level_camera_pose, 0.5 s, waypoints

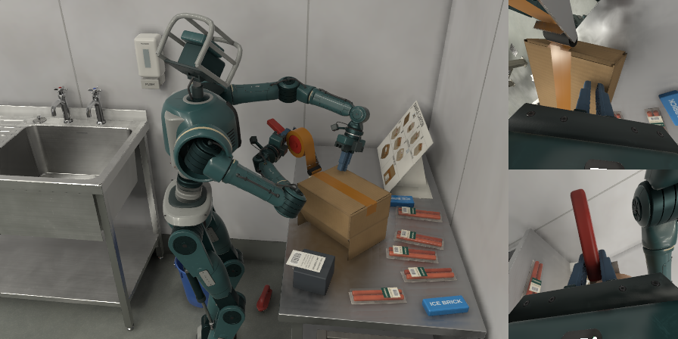R 110 890 1748, 49 -13 87, 14 -97 -22, 22. L 313 956 1591, -29 92 -28, 78 39 49, 11. Base. Camera 1174, -1 52 86, 100 2 0
R528723687549487587514403478022 L578739648471592472578539549011 B500500500

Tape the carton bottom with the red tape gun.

R529731686548491587509402485000 L578744648471592473578539549013
